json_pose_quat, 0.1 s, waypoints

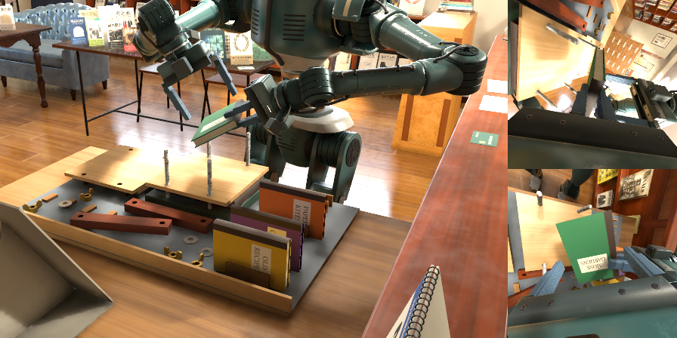R 454 82 259, -30 41 -86, -50 71 51, 110. L 450 152 236, 19 -86 -47, 30 -41 86, 18. Base. Camera 1224 874 603, -69 -59 -42, -66 75 2
{"right": {"position": [0.454, 0.082, 0.259], "rotation": [0.083, 0.292, -0.920, -0.249], "gripper": 0.110}, "left": {"position": [0.450, 0.152, 0.236], "rotation": [0.514, 0.839, 0.178, 0.003], "gripper": 0.018}, "base": [0.000, 0.000, 0.000]}

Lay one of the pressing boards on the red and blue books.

{"right": {"position": [0.452, 0.082, 0.262], "rotation": [0.080, 0.293, -0.920, -0.248]}, "left": {"position": [0.447, 0.151, 0.238], "rotation": [0.514, 0.839, 0.180, 0.004], "gripper": 0.000}, "base": [0.003, 0.002, -0.004]}
